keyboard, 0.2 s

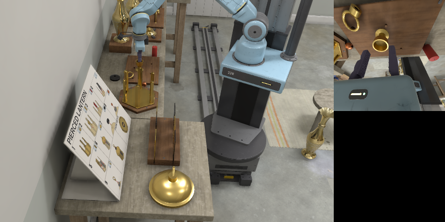R -84 894 1525, 0 100 0, -12 0 99, 46. Base. Camera 986, 4 63 77, 100 -6 0

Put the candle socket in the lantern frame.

> f13 s1
